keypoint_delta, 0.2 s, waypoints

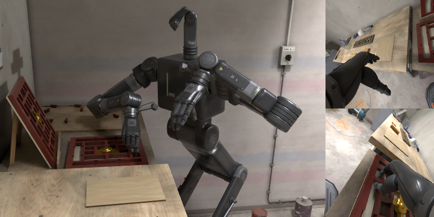R -102 619 1369, 1 100 -7, 10 -7 -99, 7, tips 15 33 125, 16 65 126, 7 44 63, -10 43 57, -22 42 51. L 82 417 1180, 0 100 0, 70 0 72, 96, tips 15 12 123, 21 -106 124, 4 -106 125, -13 -107 122, -28 -104 102. Base. Camera 1497, 1 30 95, 100 -2 0

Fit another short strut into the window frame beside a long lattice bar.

R481474515499500508501499491t500493500i500504500m500499508r500498506l501498506 L500500500500500499500500499 B500500500
